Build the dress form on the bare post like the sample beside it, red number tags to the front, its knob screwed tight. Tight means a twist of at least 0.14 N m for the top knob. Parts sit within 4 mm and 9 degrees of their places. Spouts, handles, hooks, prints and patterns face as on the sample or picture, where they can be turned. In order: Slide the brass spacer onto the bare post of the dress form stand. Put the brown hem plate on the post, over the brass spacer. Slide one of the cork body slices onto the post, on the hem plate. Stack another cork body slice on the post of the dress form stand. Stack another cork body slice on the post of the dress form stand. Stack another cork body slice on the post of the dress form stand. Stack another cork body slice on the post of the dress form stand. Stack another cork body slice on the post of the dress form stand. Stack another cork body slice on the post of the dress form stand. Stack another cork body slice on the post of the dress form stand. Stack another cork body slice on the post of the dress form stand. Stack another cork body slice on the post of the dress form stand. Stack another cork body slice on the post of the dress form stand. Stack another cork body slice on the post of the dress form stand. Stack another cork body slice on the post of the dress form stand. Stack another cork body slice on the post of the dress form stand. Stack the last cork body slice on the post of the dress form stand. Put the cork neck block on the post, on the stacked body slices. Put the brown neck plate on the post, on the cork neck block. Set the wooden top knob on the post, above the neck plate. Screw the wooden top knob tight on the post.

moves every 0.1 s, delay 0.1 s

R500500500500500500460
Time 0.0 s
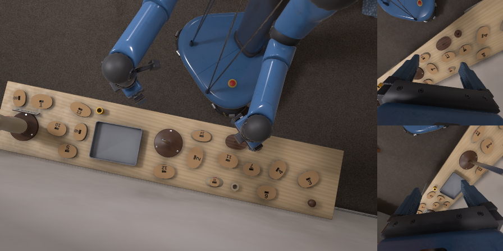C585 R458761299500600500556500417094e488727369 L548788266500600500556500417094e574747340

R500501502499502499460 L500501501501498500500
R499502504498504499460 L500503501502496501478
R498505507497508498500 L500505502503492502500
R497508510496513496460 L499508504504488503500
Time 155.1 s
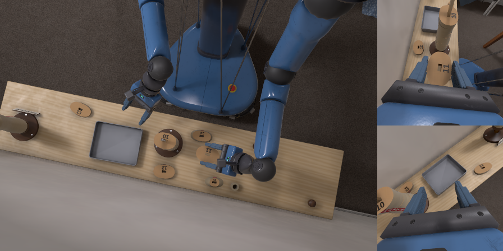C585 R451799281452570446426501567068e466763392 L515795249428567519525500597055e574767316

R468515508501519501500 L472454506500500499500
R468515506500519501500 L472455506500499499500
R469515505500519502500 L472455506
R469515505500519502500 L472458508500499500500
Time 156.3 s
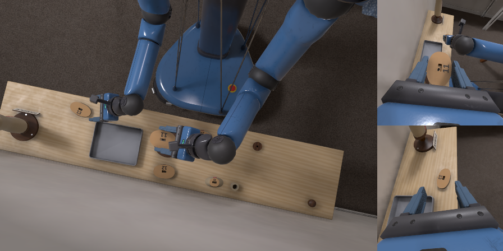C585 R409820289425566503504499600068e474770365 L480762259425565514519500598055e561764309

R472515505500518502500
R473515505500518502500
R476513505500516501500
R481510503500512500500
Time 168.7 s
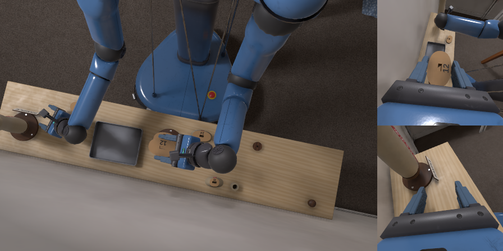C585 R364830283431564532542500591068e438769334 L480761255424564514518500598054e545768309

L501502511
L500501503
hold
hold
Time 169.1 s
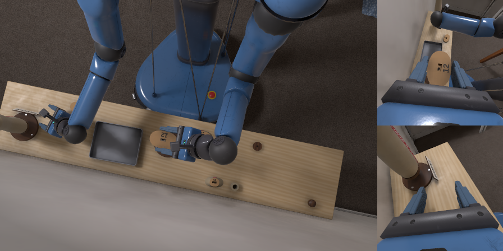C585 R364829283431564532542500591068e438769334 L480762259425564514519500598054e546769313

R508500503 L498504501
R519499506 L497509502
R532499509 L499512502
R541499512 L500514501
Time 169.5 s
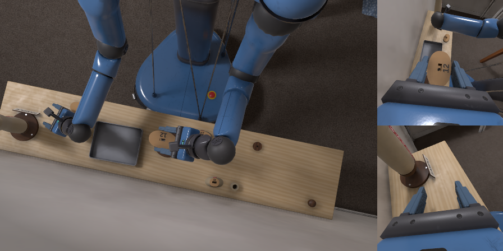C585 R370829285431565532542500591068e439769336 L479765259425564515519500598054e546769315

R545499514 L501518500
R544500513 L501522500
R534500510500500500500 L500526500
R523500507 L499529500
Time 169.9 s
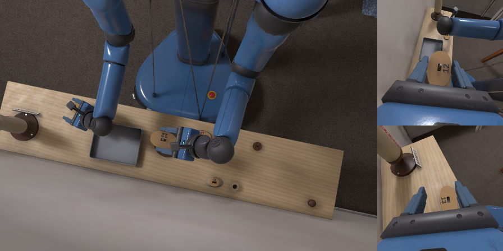C585 R389829290430564532541500591068e444770347 L480773260424564515519500598055e547770319

R511500504 L500530500
R503500501 L500528500
L500520500
L500512500500500500512
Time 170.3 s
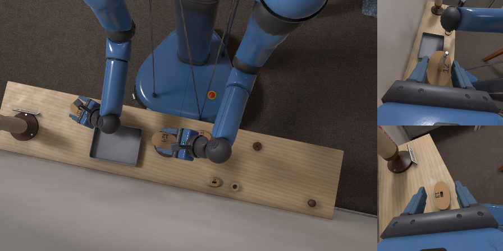C585 R393829292430564532541500591068e445770350 L479786259424564515519500598054e549770323

L501505500
hold
hold
hold
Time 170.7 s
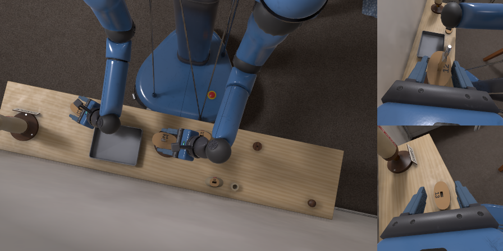C585 R393829292430564532541500591068e445770350 L480788259424564515519500598064e549770324

hold
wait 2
R500500499 L506495499
R499501499500500501500 L512491498
L519490496
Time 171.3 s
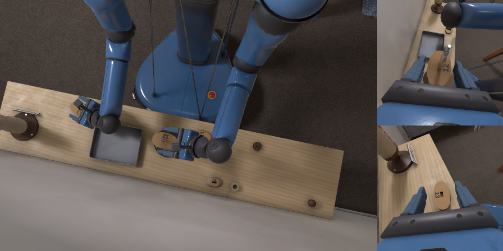C585 R393829292430564532541500591068e445770349 L480788259424564515519500598066e549770324

L525494494
L526509493500499499500
L524524494500499499497
L523535496
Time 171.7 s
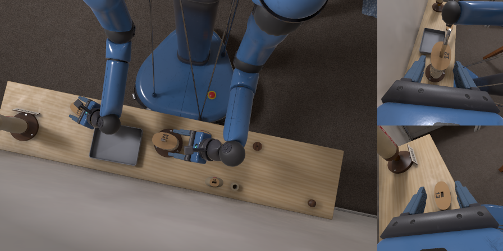C585 R393830292430564532541500591068e445770349 L489785257424564514519500598066e550770324

L524540498499499499500
L525542502
L525543506500499499500
L523542510
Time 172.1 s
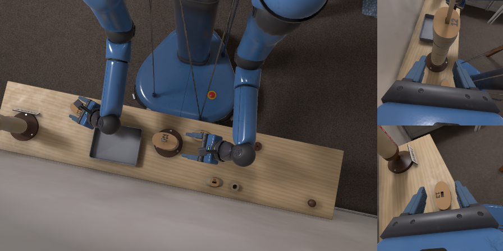C585 R393830291430564532541500591068e445770349 L501803256425565513517500598063e550770328

L522541513
L520538515500499500500
L518534516
L513526514
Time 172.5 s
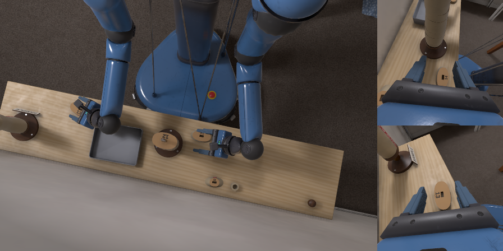C585 R393829292430564532541500591068e445770349 L511821262424564513516500599063e550770333

L508517510
L504508505
hold
hold
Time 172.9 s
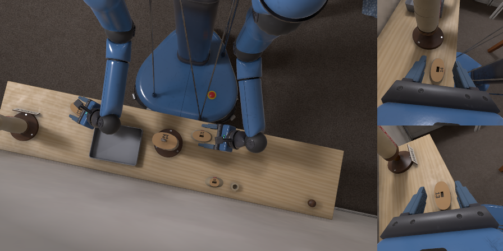C585 R393829292430564532541500591068e445770349 L515829266424564512516500599063e549770335

R498507501
R496515502
R496522502
R496525501
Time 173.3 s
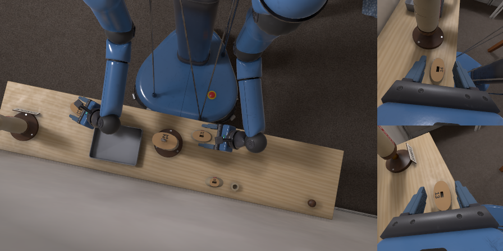C585 R392833292430564532541500591068e445770348 L515829266425564512516500599063e549770335

R498521501500499499500
R500514501
R500507500
R500502500
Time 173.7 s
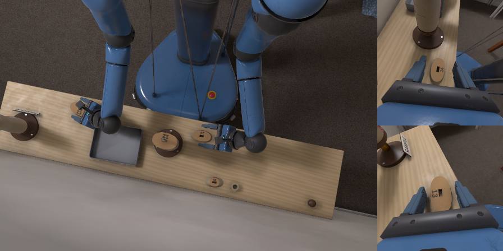C585 R391842292430564531541500591068e444770345 L515829266425565512516500599063e549770335

hold
R500500500500500500463
R500500500
hold
hold
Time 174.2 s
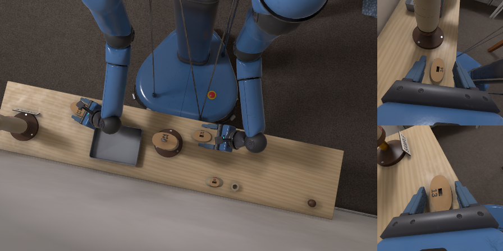C585 R391842292430564531541500591068e444770345 L515829266425564512516500599063e549770335

hold
hold
hold
hold
R500491499
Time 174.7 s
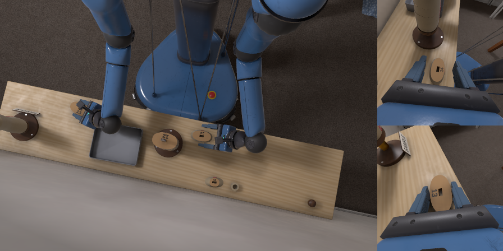C585 R391842292430564531541500591052e444770345 L515829266425564512516500599063e549770335

R500482498499499501500
R501478494497497503500
R502478490496495505500
R504481484493492507500
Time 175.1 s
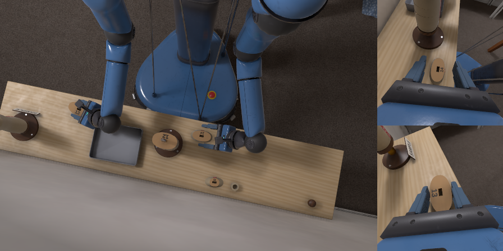C585 R391836291428564528539503592052e445770348 L515829266425564512516500599063e549770335

R505484479491489509500
R507484477490488509500
R508483476489487509500
R510482477489487508500
